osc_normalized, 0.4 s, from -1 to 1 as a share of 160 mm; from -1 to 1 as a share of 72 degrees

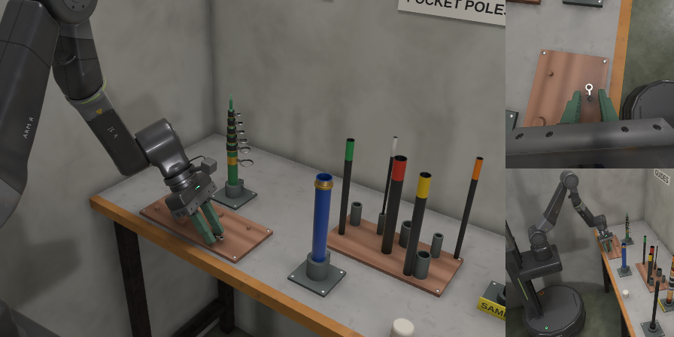R 531 -120 30, 6 -50 -87, -99 -12 0, 27. Camera -179 -658 691, 74 46 -49, 52 -85 0

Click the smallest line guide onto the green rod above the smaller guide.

[0.000, 0.000, 0.000, -0.001, 0.001, 0.006, 1.00]
